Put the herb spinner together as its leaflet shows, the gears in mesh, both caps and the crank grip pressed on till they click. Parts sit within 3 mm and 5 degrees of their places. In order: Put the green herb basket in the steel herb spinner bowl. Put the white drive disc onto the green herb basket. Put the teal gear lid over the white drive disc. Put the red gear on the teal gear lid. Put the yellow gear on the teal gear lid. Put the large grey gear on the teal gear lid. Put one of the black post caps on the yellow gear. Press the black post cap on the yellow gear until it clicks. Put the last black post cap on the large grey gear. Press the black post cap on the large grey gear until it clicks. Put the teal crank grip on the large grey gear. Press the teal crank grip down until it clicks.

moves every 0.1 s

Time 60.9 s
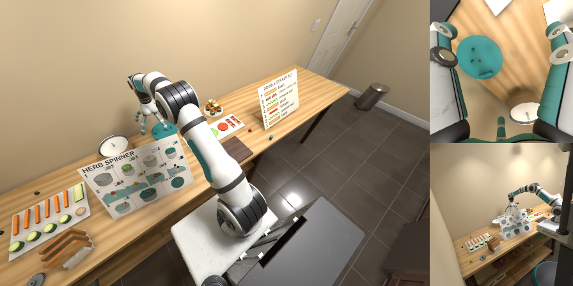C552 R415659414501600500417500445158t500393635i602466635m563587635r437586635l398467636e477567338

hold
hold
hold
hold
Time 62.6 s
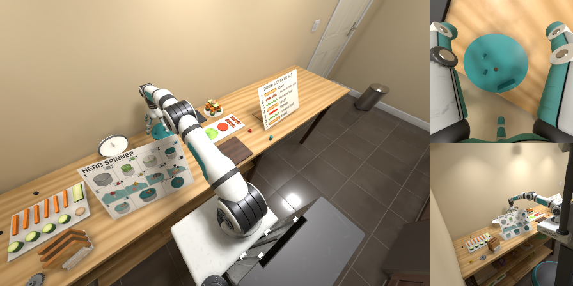C552 R413682432499600501406500465158t500393635i602466635m563587635r437586635l398467636e474594352

R501512510501504501500
R501505504
hold
R501499499500500500500
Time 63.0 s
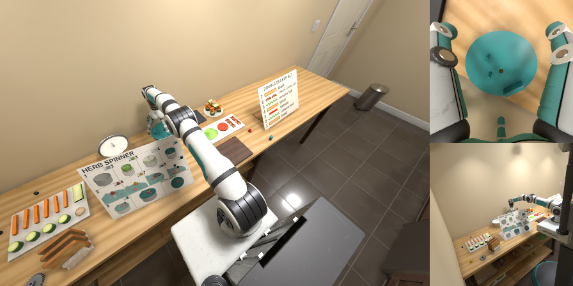C552 R413686435499600501405499468158t500393635i602466635m563587635r437586635l398467636e474600354

hold
hold
hold
R501509500
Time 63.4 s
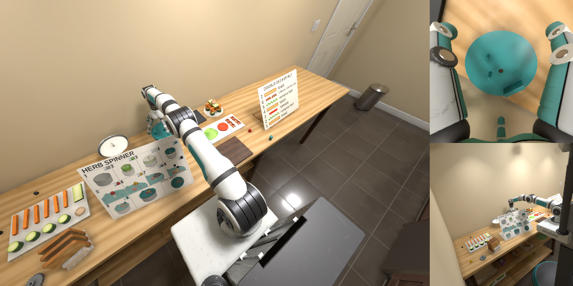C552 R413686435499600501405499468158t500393635i602466635m563587635r437586635l398467636e473600354

R501521500
R501526499
R501523499
R501519499
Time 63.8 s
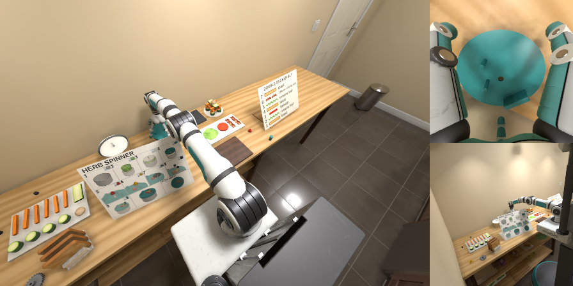C552 R413696435499600501405499468158t500393635i602466635m563587635r437586635l398467636e473607355

R501515500i498501502m499499501r501500501l503501502
R501509499t500503503i495502504m497496504r503497504l506502505
R502504499i494502505
Rt500503503i494502504m497496504r503495504l506502504
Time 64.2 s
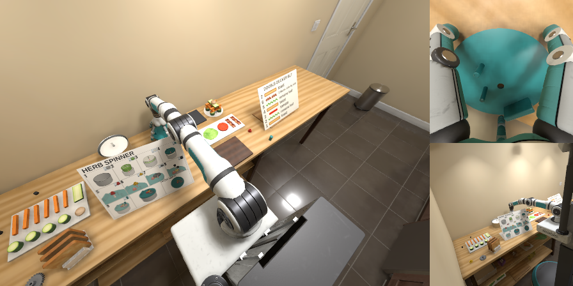C552 R413701435499600501405499468158t500395637i599468638m561585637r438585637l401468638e473611355

Rt500504503i494502504m497495504r504494504l507502504
R501499499t500505503i494502504m496495504r504495504l507502504
Rt500505503m496495503r503496503l501500500
Rt500504503i500501500m497495504r502497503
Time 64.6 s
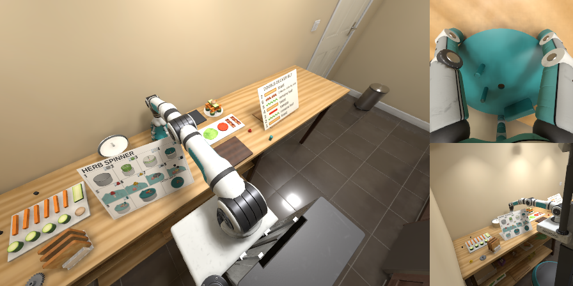C552 R413701435499600501405499468158t500401641i594469642m558579642r442579642l406470642e472611355

Rt500503502i500500499m500499500r500501500
Rt500501500i494502502m498497501r503497501l504501502
Rt500507503i484505507m492489505r509488505l514505506
Rt500514505i475508509m485481508r515480508l523508509
Rt500516506i472509509m484478508r516478508l526509509
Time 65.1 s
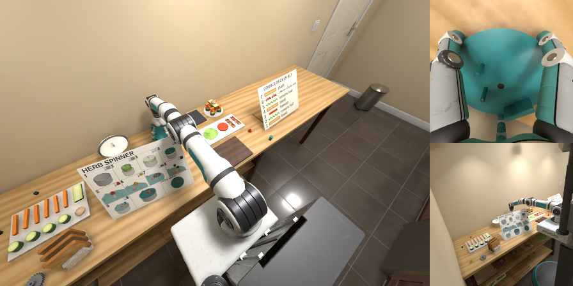C552 R413701435499600501405499468158t500403642i591470643m556577643r444577643l408470642e472611355

R502498499
R502488498
R504477497
R508470490
